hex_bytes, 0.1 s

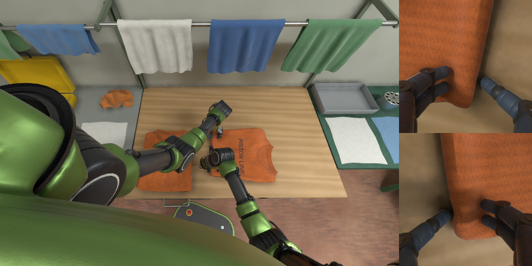R 69 917 274, 20 98 8, 98 -19 -6, 40, tips 0 -29 146, 12 27 147, -12 28 147. L 79 921 469, 19 98 -8, -98 19 1, 40, tips 0 29 145, 12 -28 147, -12 -28 146. Base. Head 22 62. Camera 1744, 0 88 47, 100 0 0

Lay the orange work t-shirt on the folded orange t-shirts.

80280480A800800800AF28008008008008008008008008007FC804801800800800AE8800800800800800800800800800800800800800800
